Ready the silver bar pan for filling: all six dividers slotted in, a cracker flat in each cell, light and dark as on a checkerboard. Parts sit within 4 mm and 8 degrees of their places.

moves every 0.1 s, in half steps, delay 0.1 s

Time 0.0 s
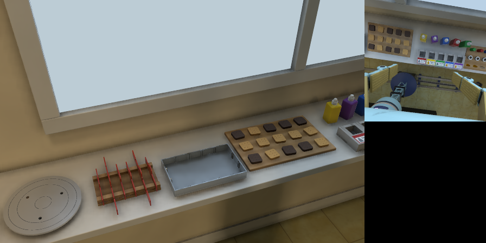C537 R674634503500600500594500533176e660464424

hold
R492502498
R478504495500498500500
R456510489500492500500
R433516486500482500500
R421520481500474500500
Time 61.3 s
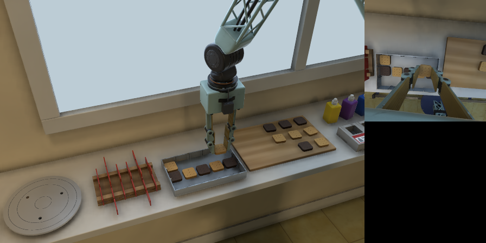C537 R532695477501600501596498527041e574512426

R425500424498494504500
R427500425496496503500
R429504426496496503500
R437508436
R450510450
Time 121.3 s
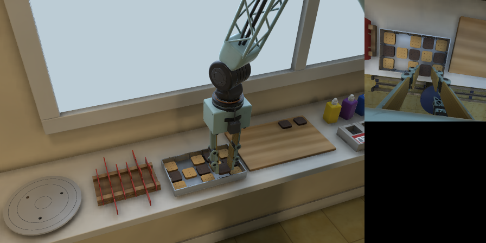C537 R536699459500600500595500532041e572509420

R500504500
R500512500
R500522500
R500526500
R500524500
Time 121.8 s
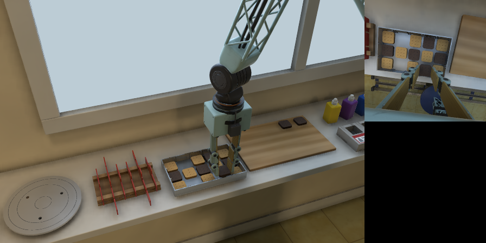C537 R536702459500600500594500533041e571511421

R500516500
R500510500
hold
hold
hold
hold
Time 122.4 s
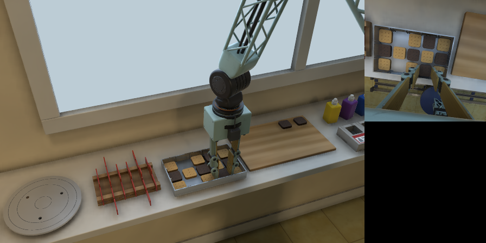C537 R536705459500600500594500533041e569513424

R498498499500500500505
hold
hold
hold
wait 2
R500486500
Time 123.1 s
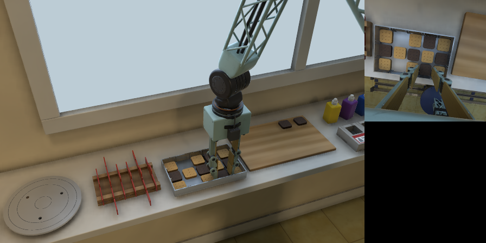C537 R536705459500600500594500533046e569513423

R502472501500500500505
R512460511
R525462525
R547472547500502500500
R564486565
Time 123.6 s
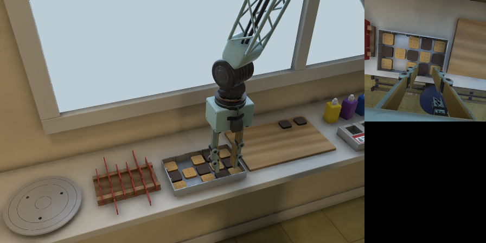C537 R538697462500600500594500533051e575508421

R574496577
R578498578
R578500578501502498500
R578500578
R578502578502502496500
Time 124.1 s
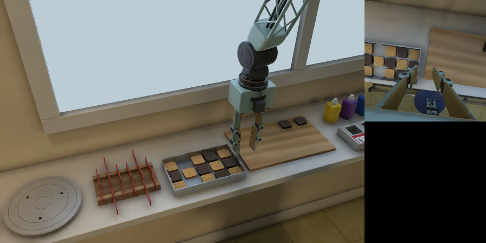C537 R558695481499600499595502532051e590508432

R580502579
R580502579504502497500
R578500578504502497500
R578500578
R577502579
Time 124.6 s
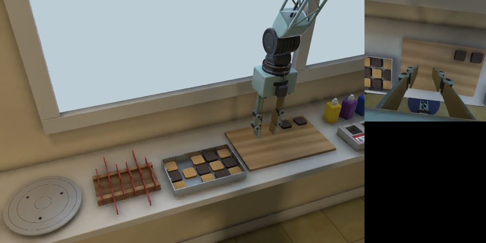C537 R580695503498600499595502530051e605512444

R578504578502502496500
R576504577
R566510566504502497500
R552518551
R528522532
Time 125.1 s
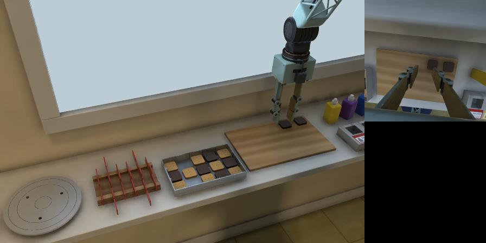C537 R600696523499600498596502529051e618518455

R509522512
R499514502
hold
hold
hold
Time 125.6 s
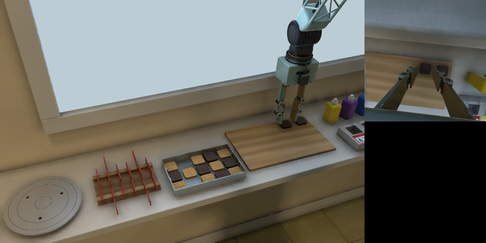C537 R604700527499600500596501529051e620521459

R500506500
R500514500
R500520500
R500520500
R500516500
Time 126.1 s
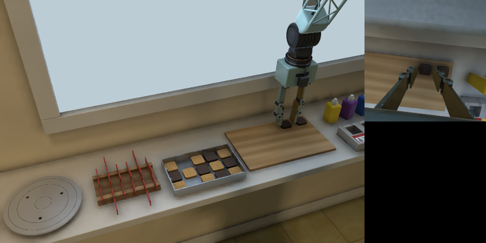C537 R604703527500600500596500529051e619523460

R500512500
hold
hold
R500500500500500500488
R500500500
hold
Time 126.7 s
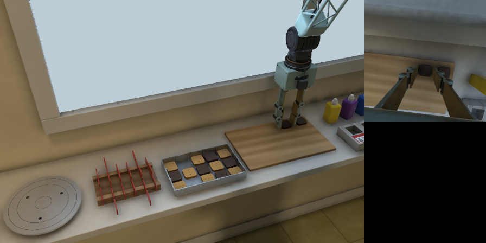C537 R604705527500600500596500529051e619524461

hold
hold
hold
R500486500500500500497
R496470498
R477456487
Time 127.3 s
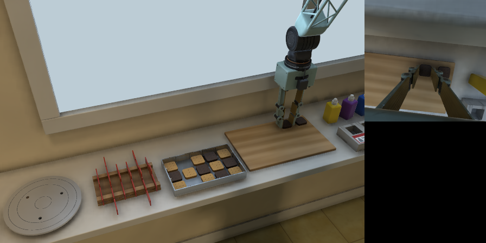C537 R604705527500600500596500529041e619524461

R454454475
R427466462
R410484452
R400498449498498499500
R403498448
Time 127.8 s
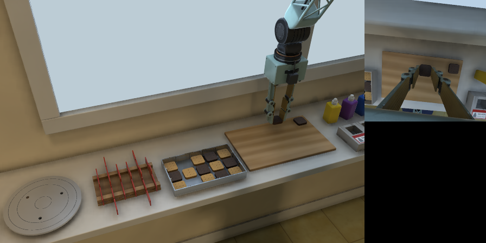C537 R589695520500600501596500529041e611516451

R403502448
R402502446499498502500
R401500448
R403500448
R403500448498498504500
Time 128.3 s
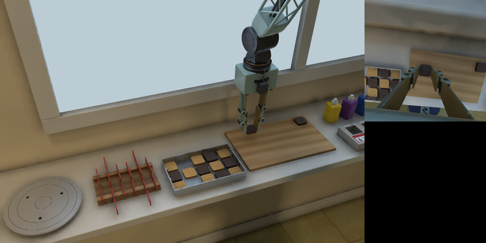C537 R562695505502600501595498530041e593515443

R401500448
R403500448
R403502448
R403502448498498504500
R403502448
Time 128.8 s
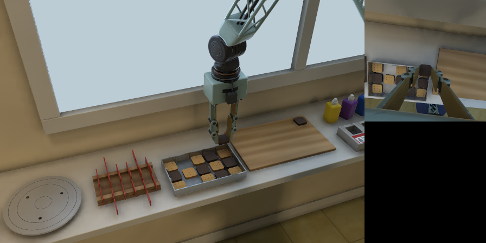C537 R535695491501600501595498531041e577516433

R403500448498498504500
R405502449
R415506455
R430510466
R461514480
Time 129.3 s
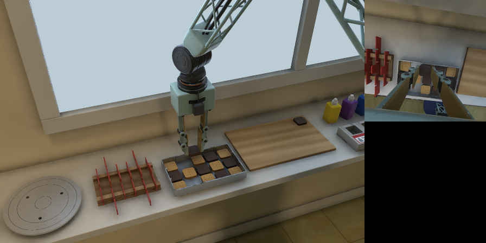C537 R510696477501600501595498532041e561519424

R484518491
R498512499
hold
hold
hold
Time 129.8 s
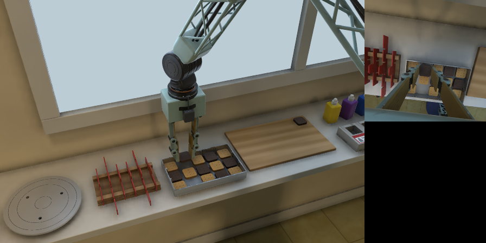C537 R504699474500600500595499532041e557522424

R501508503
R501516503
R499526502
R501528498
R501522498
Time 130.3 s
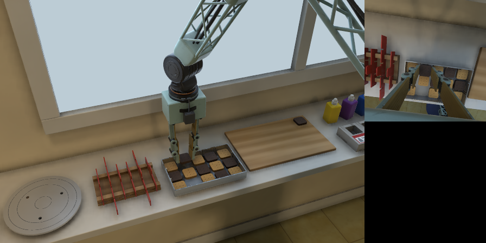C537 R504702475500600500595500532041e556524425

R500512500
hold
hold
R500500500
hold
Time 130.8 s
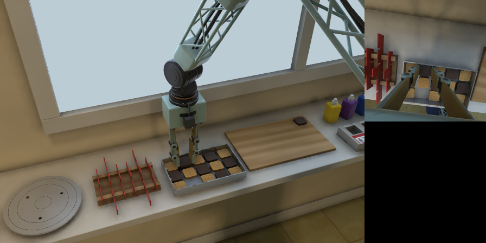C537 R504705474500600500595500532041e555525426

R500500500500498500505
hold
hold
hold
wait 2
R500486500
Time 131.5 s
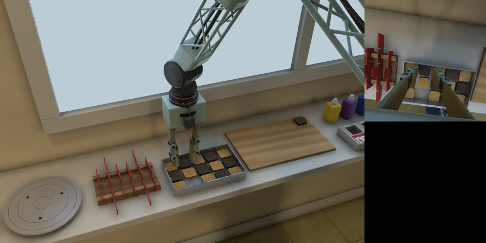C537 R504705474500600500594500533046e555525426

R502472501500500500505
R513462505
R527462513
R555472528
R579484539
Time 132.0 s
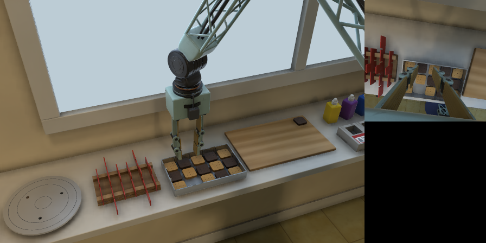C537 R508697477500600501594500533051e560520425

R593496547
R596496549
R598498550
R596500549
R596502549
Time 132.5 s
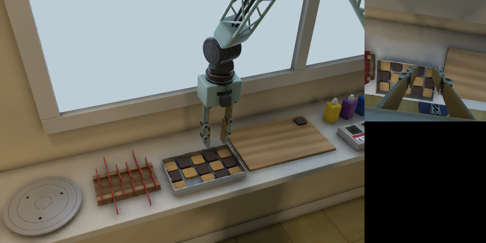C537 R534695490499600500594501533051e576516433

R596502549
R596500549
R596500549
R596500549
R596500549
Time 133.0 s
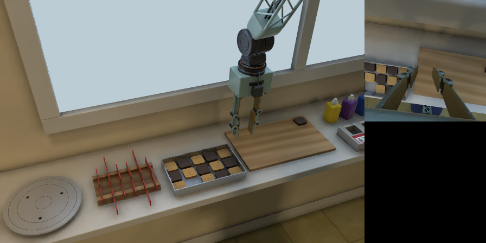C537 R561696503498600500594502533051e592515442

R596500549
R596500549
R597500547
R596500546
R596502549
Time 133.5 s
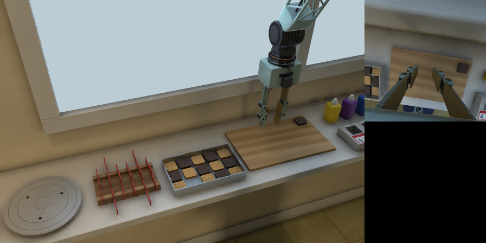C537 R588695516498600500594502533051e609515450

R595502551
R596502549
R593502547
R580510542502498496500
R562518532
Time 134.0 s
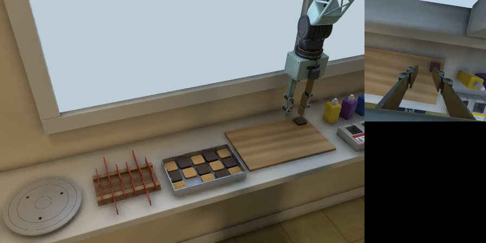C537 R614696529499600499594502533051e625518457

R533522518
R512520507
hold
hold
R498500499
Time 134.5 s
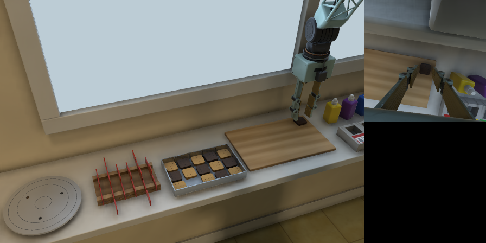C537 R620700533500600500594500534051e630522461

hold
hold
hold
R500506500
R501514498
R501520498
